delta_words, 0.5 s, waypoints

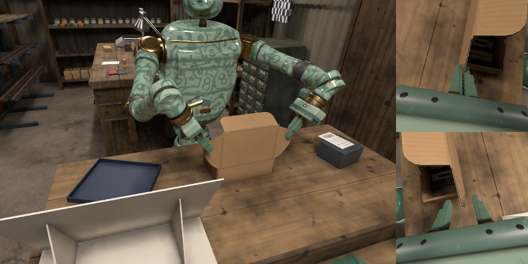R 34 406 660, 55 81 18, 30 0 -95, 40. L 325 415 754, -55 82 -18, -30 1 95, 2. Base. Camera 583, 1 48 88, 100 -2 0

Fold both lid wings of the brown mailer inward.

R right 5 down 10 away 3 cw 2 close 40 L left 1 away 1 ccw 2 close 2
